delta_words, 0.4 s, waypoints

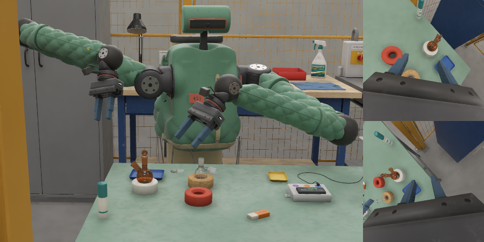R -255 356 1537, -7 87 -49, -84 21 50, 38. L 20 394 1401, -62 70 -37, -59 -10 80, 74. Camera 549, 0 23 97, 100 -1 0

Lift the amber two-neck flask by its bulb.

R right 69 down 47 away 10 tipaway 15 cw 16 tipright 15 L left 105 down 65 near 8 tipaway 1 ccw 3 tipright 11
